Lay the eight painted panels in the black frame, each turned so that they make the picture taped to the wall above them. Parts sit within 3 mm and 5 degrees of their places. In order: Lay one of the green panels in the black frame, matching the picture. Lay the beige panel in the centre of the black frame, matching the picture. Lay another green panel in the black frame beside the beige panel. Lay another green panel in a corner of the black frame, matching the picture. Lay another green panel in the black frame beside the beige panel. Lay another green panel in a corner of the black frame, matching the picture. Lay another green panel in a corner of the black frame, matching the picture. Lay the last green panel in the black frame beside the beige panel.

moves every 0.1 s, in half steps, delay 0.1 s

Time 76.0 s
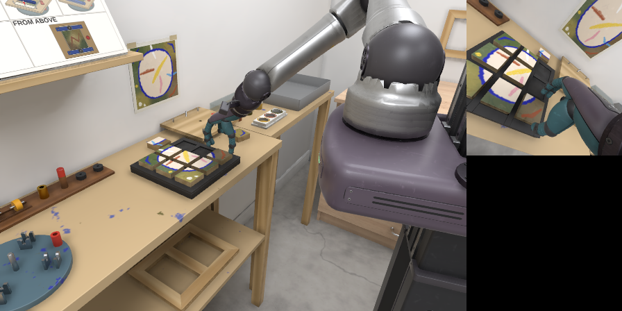C529 R489616472501600502424500565065t515507624i524587625m506587625r490540565l478540558e582511461

R530494583499590502500e490530509
R527496579502594501500l501500501e472532513
R527498575502596501500e464534514
R527498575502598501500
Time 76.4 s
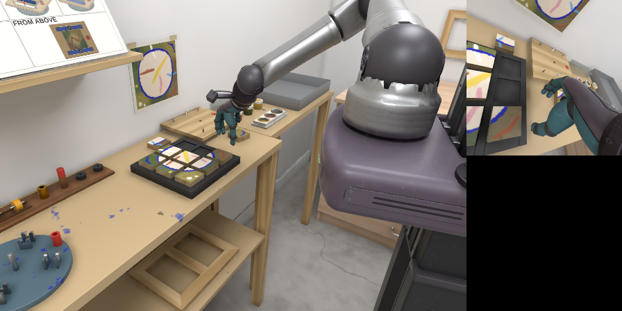C529 R494615485501600500461500592065t515507624i524587625m506587625r490540566l478540559e581515462

R527498573500598500500
R527498575500598500500e448532512
R527498575500596500500e444534511
R526500577502594501500e445536509
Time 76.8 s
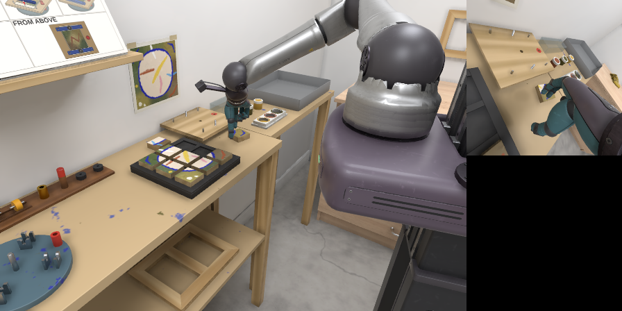C529 R498615497500600500512500599065t515507624i524587625m506587625r490540566l479540560e574520464

R528502577502588501500e448540508
R529508575502580501500
R524520561500566500500
R516530541500548500500
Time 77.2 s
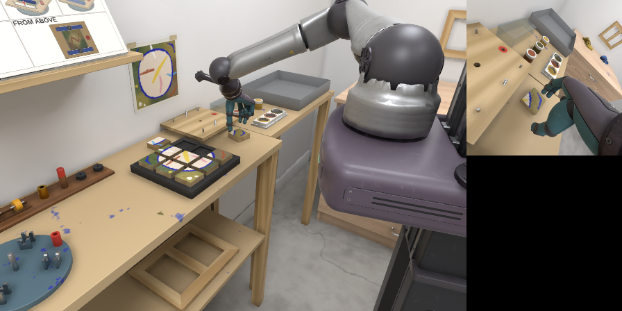C529 R502615509500600500557500582065t515507624i524587625m506587625r490540566l479540560e566526466

R507526520500530500500
hold
hold
R503500499
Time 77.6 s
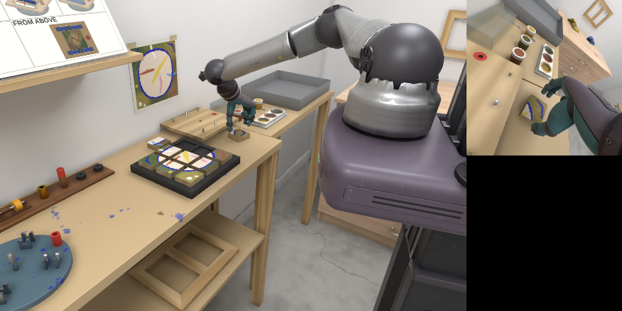C529 R504619515500600500574500568065t515507624i524587625m506587625r490540566l479540560e561531466

hold
hold
R503516499
R503534499500502500500
R501540498500504500500
